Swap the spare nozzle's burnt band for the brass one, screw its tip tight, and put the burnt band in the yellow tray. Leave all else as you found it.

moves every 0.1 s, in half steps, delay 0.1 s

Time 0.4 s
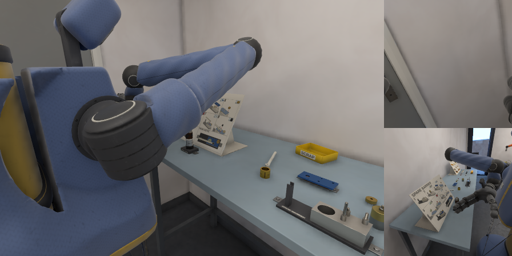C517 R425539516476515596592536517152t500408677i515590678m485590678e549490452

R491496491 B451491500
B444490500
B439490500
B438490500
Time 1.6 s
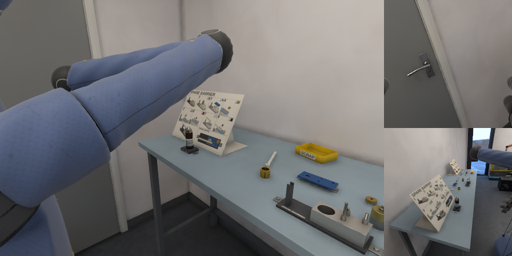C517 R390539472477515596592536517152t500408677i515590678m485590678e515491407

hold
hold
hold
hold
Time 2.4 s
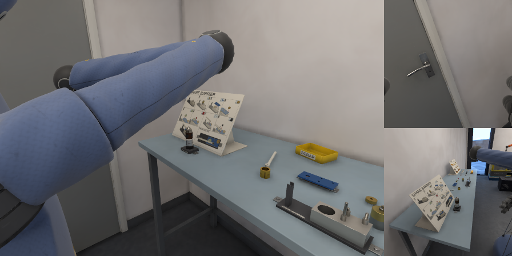C517 R391539472476515596591538516152t500411677i515587679m485587679e515491407

R524502500481508531500t500510499i500490499m500490499
R535502503472512545500t500507499i500490499m500490499
R543502505468514554500t500507500i500489500m500489500
R554504506463520560500t500506500i500488500m500488500
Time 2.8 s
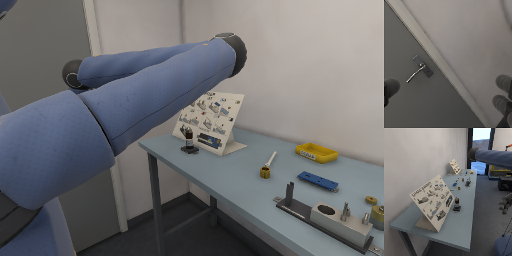C517 R399540473477526594574567499122t500425676i515570678m485570678e527496399

R560504507457524565500t500507500i500488500m500488500
R558504507457528565500t500507500i500488500m500488500e559516438
R560504507457532565500t500508500i500488500m500488500
R560504509457536563500t500508500i500488500m500488500
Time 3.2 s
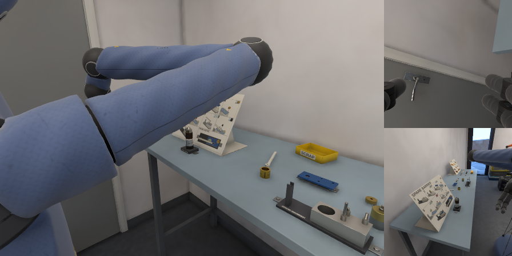C517 R413542474479544587529588463100t500434677i515556678m485556678e538498387

R560506509457540561500t500509500i500488500m500488500
R560504509458544559500t500509500i500488500m500488500
R560504509460548557500t500510500i500489500m500489500
R560504509460550555500t500509500i500495500m500495500e522486460
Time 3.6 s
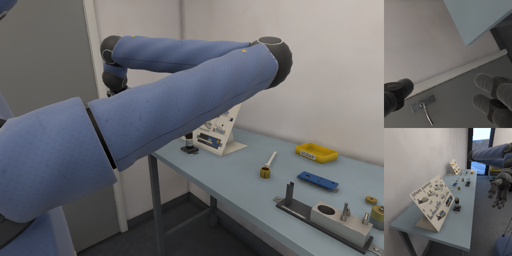C517 R425544476481558579481577439078t500443677i515544678m485544678e544500380

R562506509460552553500t500511500i500496500m500496500e517458451
R562504509461556550500t500512500e512464460
R560504509461560549500t500502500i500497500m500497500e507464467
R558506509462560544500t500511498i500489498m500489498e502458471
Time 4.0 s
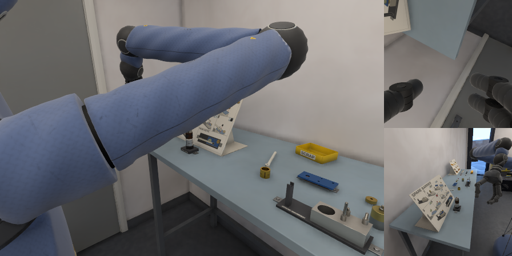C517 R439546477484572567431540440060t500456677i515539678m485539678e547494372

R560504509464562540500t500501500i500499500m500499500e499466480
R560504509465564538500t500513498i500493499m500493499e493456479
R560506511465568536500t500500501i500505501m500505501e486442478
R560504511465570534500e481440485
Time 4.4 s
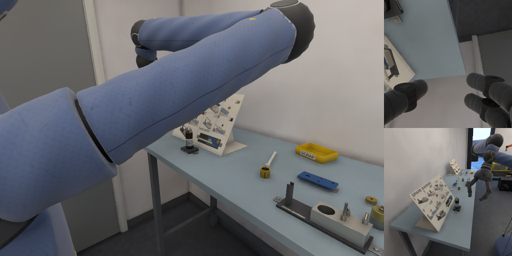C517 R455548479488585551402497481046t500465676i515533677m485533677e545481365

R560506509466572530500e474440490
R562506509467574525500e471442496
R562504509467576523500e466446503
R560504511469576519500e459442508
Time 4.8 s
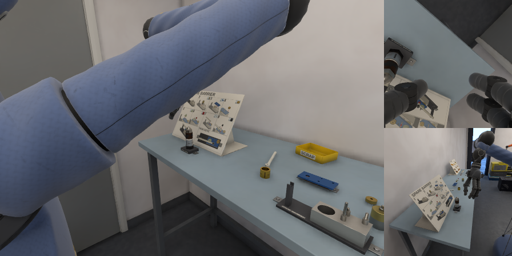C517 R467550480491593536407479531054t500461677i515537678m485537678e541472364

R560506511470578515500e451438514
R560506509471578510500e449446522
R562506509471580509500e445450527
R556506510475576506500e440454531
